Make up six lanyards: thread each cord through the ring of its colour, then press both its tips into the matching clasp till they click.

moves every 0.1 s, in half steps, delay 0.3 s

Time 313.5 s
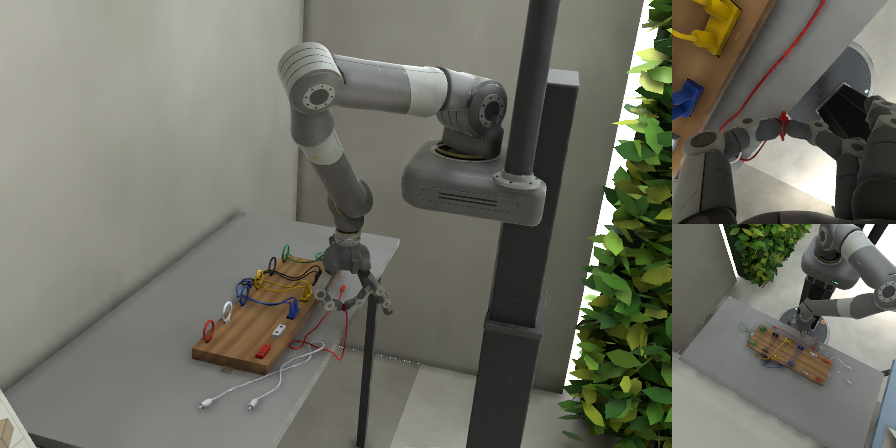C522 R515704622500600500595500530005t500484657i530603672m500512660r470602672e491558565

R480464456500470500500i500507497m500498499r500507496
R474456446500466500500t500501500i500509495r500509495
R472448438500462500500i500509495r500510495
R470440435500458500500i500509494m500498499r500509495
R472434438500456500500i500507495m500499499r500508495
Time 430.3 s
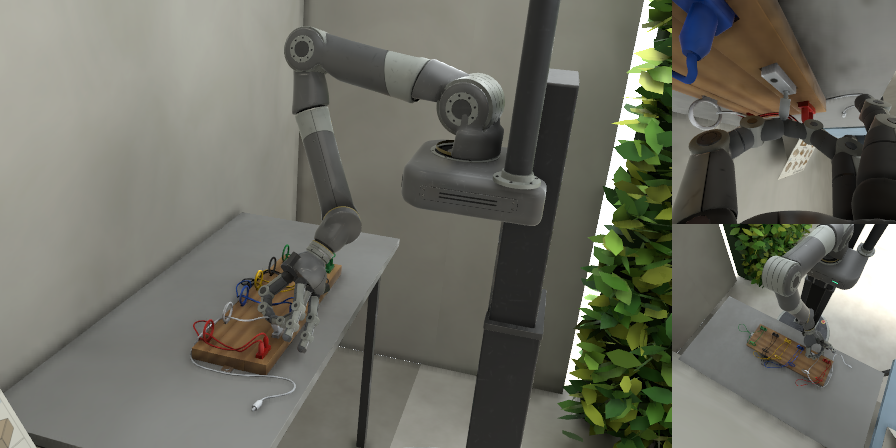C522 R473698590447570452567500426000t500489658i530595676m500507660r470594676e488558654

R503502503497500503500t500508495i500505498m500487492r500505498
R512498509495500505500t500505497i500509496m500491495r500508496
R515498514492500506500t500503498i500512494m500494497r500512494
R517502514492500508500i500513493r500513492
R516506512494500507500i500511493r500512493
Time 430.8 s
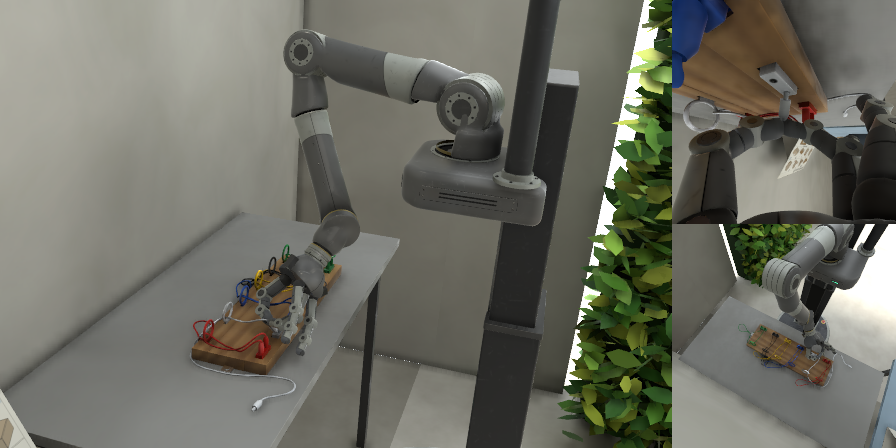C522 R473699589446568451567500426000t500489658i530598675m500507661r470597675e488560655

R514508510495500505500t500505497i500508494m500493496r500509494
R509508506i500505496m500493496
Rt500504498i500504497m500494498r500503498
Ri500503498r500502498
hold
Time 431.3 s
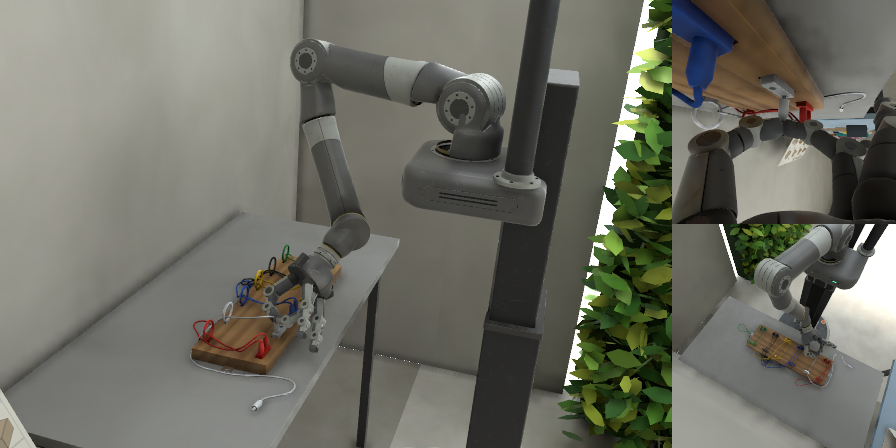C522 R476698592442561447567500426000t500488658i530613666m500506660r470614665e491566662

hold
hold
Ri500501499r500502499
hold
hold
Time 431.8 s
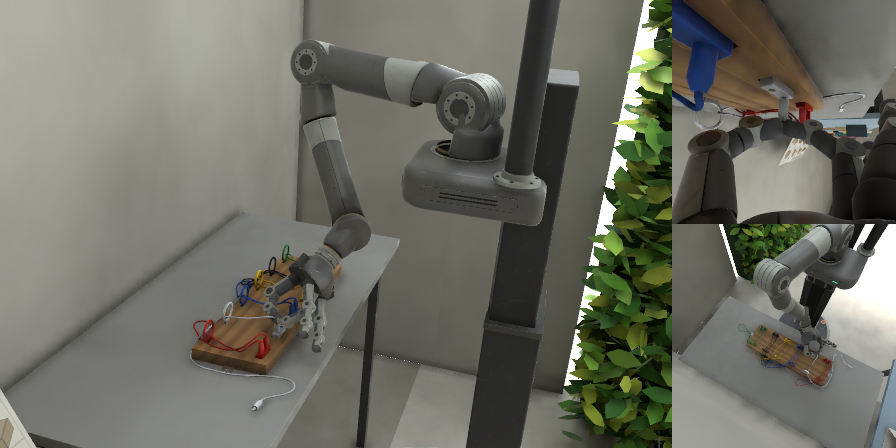C522 R476698592442561447568500426000t500488659i530617663m500506660r470616664e492566663

hold
R500504502
R499508504
R501514504
R501520502
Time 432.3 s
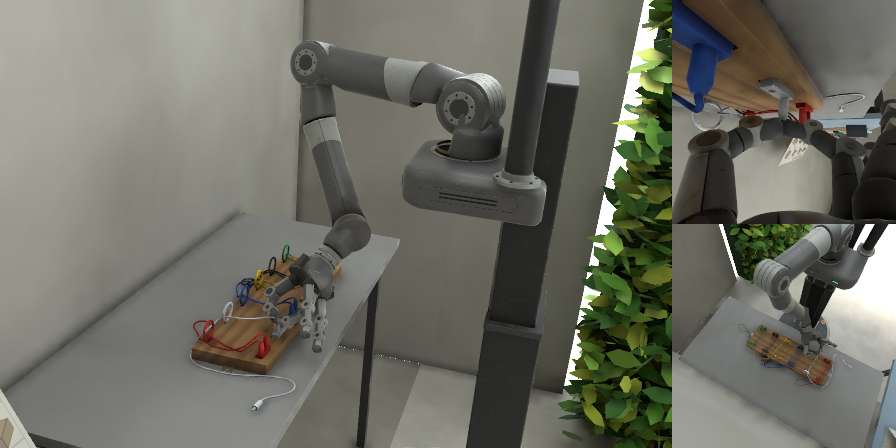C522 R476699592442561447567500426000t500488659i530618662m500506660r470618662e492567663

R501520502
R501522504
hold
R501520504500502498500
R501512504
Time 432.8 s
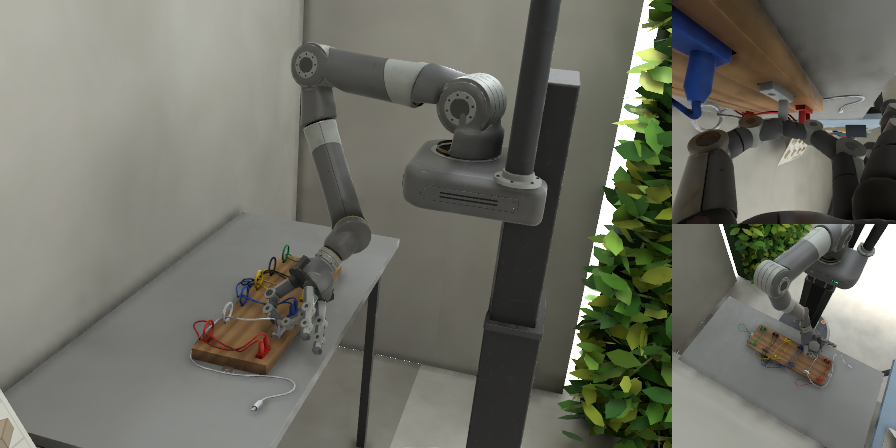C522 R476699592442561446568500427000t500488658i530618662m500506659r470618662e491568663

R501504504
R499496504
R499488504
R500488502m500494497
Rt500505497r500499500
Rt500506497i500498502m500493496r500498501
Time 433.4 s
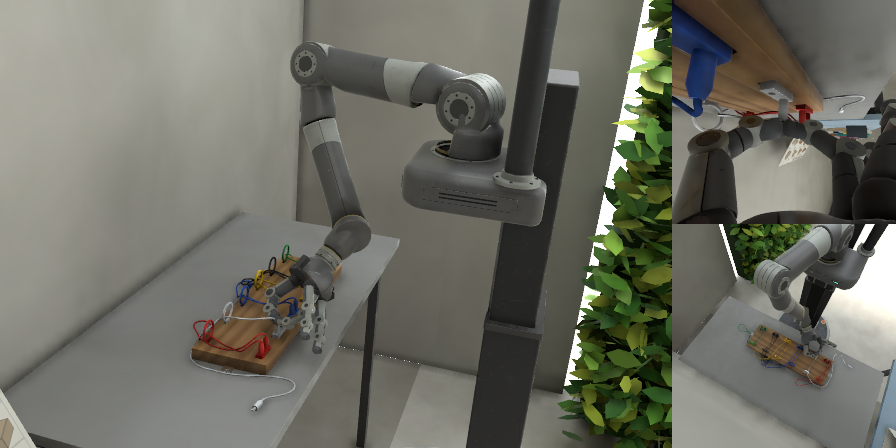C522 R476699592442561447567500426000t500488659i530618662m500506660r470618662e492567663

Rt500506496i500496503m500492495r500496502
Ri500495504r500496503
Rt500506496i500495504r500495504
R500502500t500505497i500497502m500494496r500497502
R500506498t500502498i500501499m500499498r500501499
